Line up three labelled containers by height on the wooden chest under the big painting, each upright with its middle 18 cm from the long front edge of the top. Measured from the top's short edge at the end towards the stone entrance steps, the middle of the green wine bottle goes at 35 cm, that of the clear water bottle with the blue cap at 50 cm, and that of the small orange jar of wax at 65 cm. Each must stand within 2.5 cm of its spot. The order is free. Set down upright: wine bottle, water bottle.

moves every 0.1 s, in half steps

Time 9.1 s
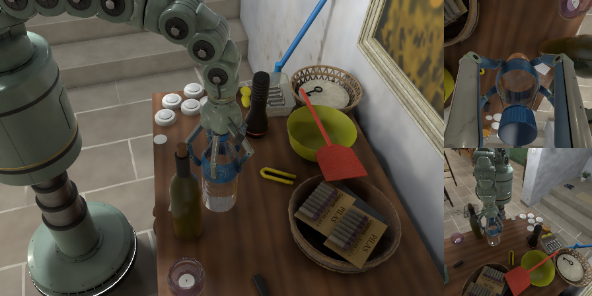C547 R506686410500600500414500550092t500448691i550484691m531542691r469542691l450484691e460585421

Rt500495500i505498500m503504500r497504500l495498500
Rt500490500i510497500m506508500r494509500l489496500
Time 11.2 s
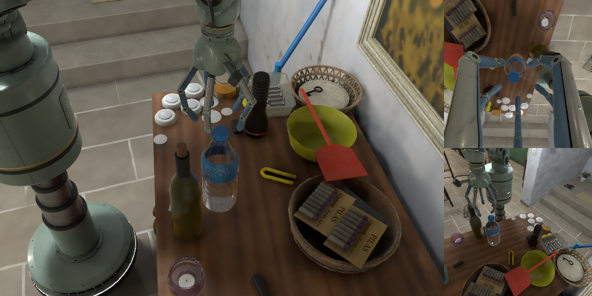C547 R503640403501600500418501558083t500447691i543486691m527537691r473537691l457486691e454561418

R442458435501516504500t500512500i490503500m494492500r506492500l505502500e467460476
R437482438499512504500t500512500i495501500m497496500r503496500l505502500e460466476
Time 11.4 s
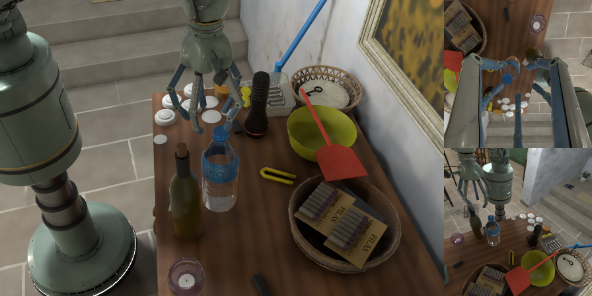C547 R497635396501600501422500563069t500455691i537488691m523531691r477531691l463488691e450556416

R441500447500510502500t500501500l502501500e458474478
R450512459500508502500t500508498i486505496m491487496r509487496l517505496e467484484
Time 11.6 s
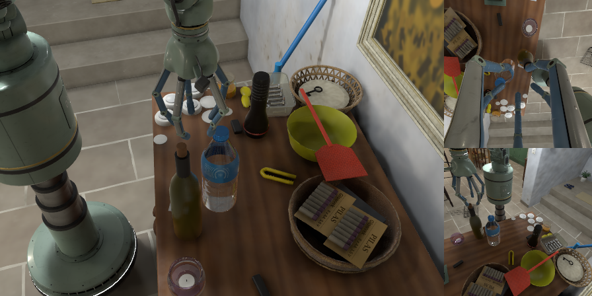C547 R491635390500600501424500565063t500460691i535489691m522530691r478530691l464488691e445553413

R466510469t500502500i499500500m499499500r501499500l502501500e476490490
R480508487t500504501
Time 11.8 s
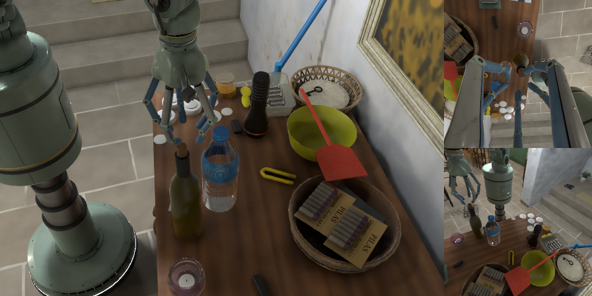C547 R487636387500600500426500567049t500464690i527491689m516523689r484523689l474491689e443551412

R493502496t500501501
hold
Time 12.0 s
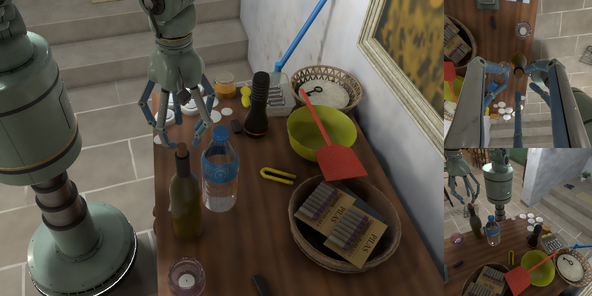C547 R486637386500600500426500567058t500463692i533489691m520528691r480528691l467489691e442551412

hold
hold
